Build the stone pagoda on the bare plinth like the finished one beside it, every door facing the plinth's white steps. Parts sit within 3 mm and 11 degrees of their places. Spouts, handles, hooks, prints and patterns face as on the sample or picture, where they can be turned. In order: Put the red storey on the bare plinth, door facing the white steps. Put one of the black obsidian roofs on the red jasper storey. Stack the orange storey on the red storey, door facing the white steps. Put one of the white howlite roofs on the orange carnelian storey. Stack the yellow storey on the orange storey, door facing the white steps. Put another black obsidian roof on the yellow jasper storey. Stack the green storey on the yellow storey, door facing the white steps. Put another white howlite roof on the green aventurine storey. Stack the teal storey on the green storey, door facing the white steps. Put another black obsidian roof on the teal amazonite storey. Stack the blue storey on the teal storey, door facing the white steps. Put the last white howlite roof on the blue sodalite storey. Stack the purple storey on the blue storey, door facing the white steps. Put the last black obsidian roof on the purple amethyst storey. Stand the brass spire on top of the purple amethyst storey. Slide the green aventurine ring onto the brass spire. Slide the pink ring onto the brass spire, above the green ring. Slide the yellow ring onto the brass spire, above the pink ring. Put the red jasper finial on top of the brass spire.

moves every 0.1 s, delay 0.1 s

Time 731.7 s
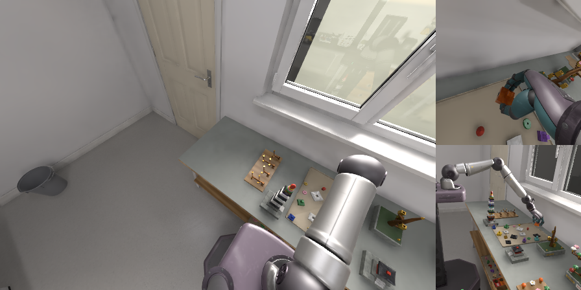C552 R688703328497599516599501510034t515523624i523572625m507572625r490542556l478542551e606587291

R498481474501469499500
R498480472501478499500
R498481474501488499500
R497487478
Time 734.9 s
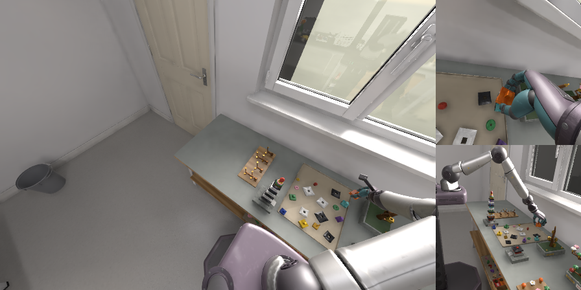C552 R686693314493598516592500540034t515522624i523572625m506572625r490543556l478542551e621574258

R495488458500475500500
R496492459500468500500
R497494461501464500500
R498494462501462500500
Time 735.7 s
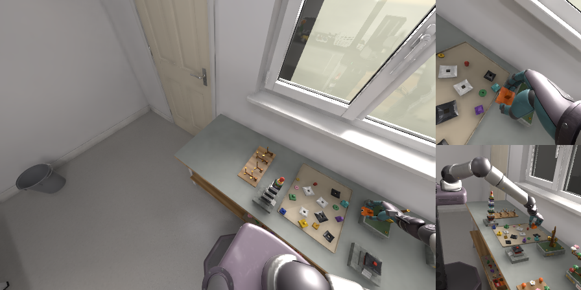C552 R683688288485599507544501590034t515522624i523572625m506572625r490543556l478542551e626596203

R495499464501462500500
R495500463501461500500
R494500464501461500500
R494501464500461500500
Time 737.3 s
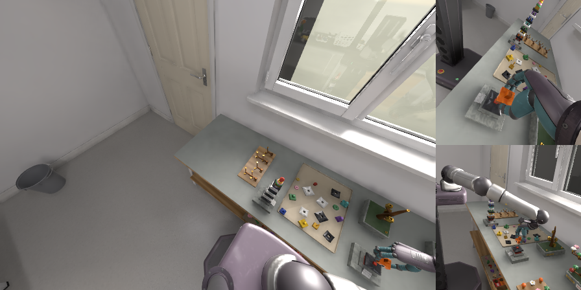C552 R678697242489599488422499563034t515522624i523572625m506572625r490543556l478542551e629616208

Rt500517496
R499500499499500500500
hold
hold
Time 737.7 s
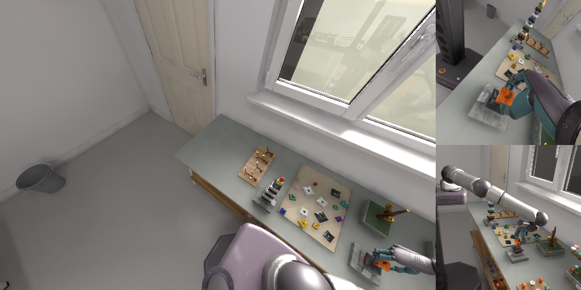C552 R678698242489599487422499563034t515522624i523572625m506572625r490543556l478542551e629616208

hold
hold
hold
R498499501
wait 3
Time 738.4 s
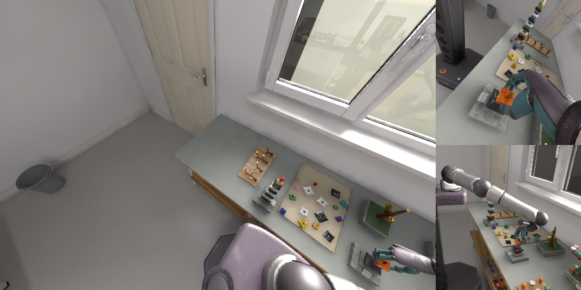C552 R677698242489599487422500563034t514522624i523572625m506572625r490543556l478542551e629616208

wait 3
R498503499
R498509498
R498516498
R498519498501501500500
R498517499
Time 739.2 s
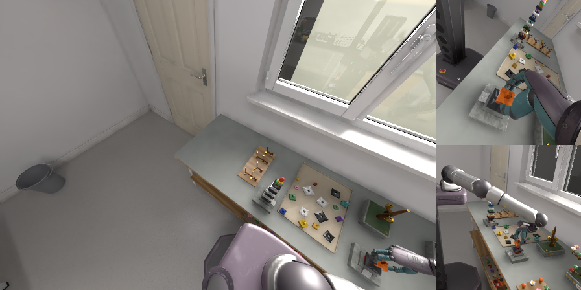C552 R677701241489599487422500563034t514522624i523572625m506572625r490543556l478542551e629618209

R498512499
R499507500500500499500
R499505500
R499504500
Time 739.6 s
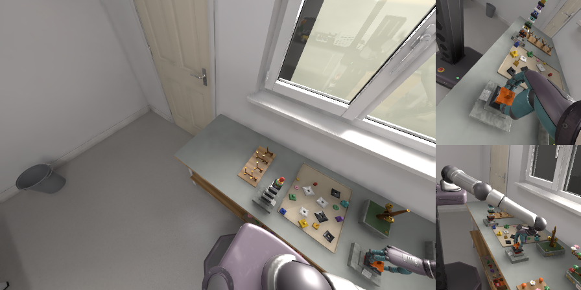C552 R677706241489599488423499564034t514522624i523572625m506572625r490543556l478542551e629621210

R499504500
hold
hold
Rt502517496
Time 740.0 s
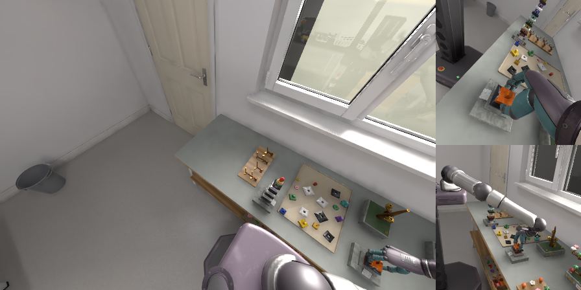C552 R677707241489599488423500563034t515522624i523572625m506572625r490543556l478542551e630622210

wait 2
Rt501509499i500496500m500496499
Rt499500500i500500501m500500501
Rt500498500i500502500m500502500
Rt500496500i500504500m500504500
hold
Ri500502500
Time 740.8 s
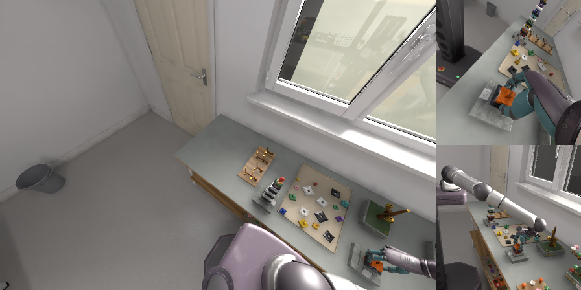C552 R677708241489599488423500563041t515519624i523575625m506575625r490543556l478542551e629622210

Rt500498500i500501500m500501500r500498503l500498504
Ri500501500m500501500l500499503
Rr500498507l501498506
R499498500t500499500i500501500r500500504l501499504
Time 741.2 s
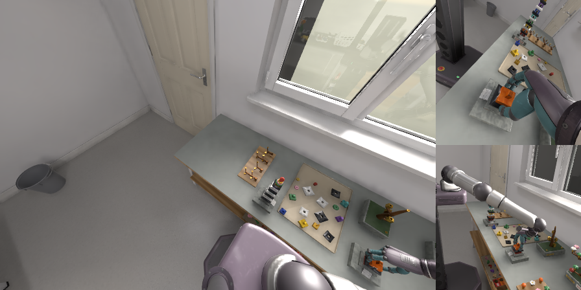C552 R677707241489599488423500563045t515517624i524577625m506577625r490541560l478540554e629622210

Rr500500503l500500503
Rr500500502l500500502
R499495499r500500502
R499490499r500500502
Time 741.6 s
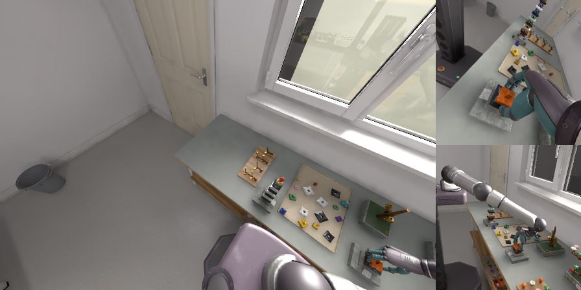C552 R677707241489599488423500563046t515517624i524577625m506577625r490541564l478539558e629622210

R499480499r500500502l501500501
R498470500
R497465504500502500500t500490500i500509500m500510500r500499501
R494466512500503500500
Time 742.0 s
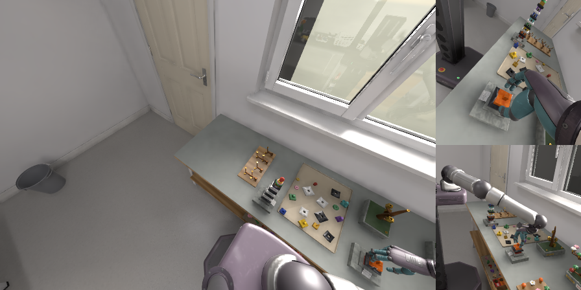C552 R677701241489599488423500563046t515516624i524577625m506577625r490541565l479539559e629618209

R488474526501507499500i500508500e497481486
R481483544502511499500e495484485
R475493559503516498500
R470500571503519497500
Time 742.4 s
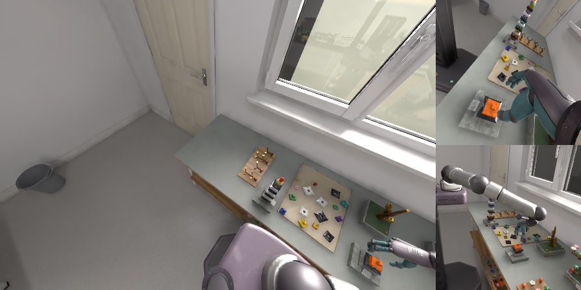C552 R674694250489599489428500570065t515507624i524586626m506587625r490540566l479539559e628612204

R468506577503522496500
R466509580503523496500e500495500
R466510580503523496500e502496506
R465511581503523496500e504496513
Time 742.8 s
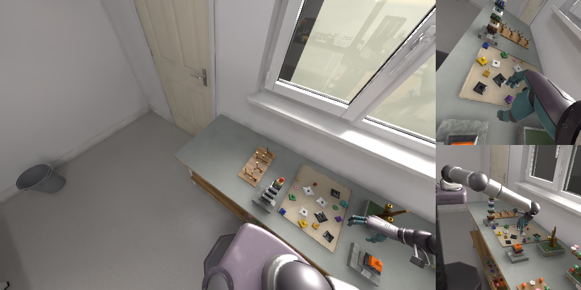C552 R663696278492600494449501586065t515507624i524587626m506587625r490540566l479539559e628608203

R466511581503523495500e506494520
R465513581503523495500e508490530
R466514579503523495500e510488542
R468516576502522495500e509484551
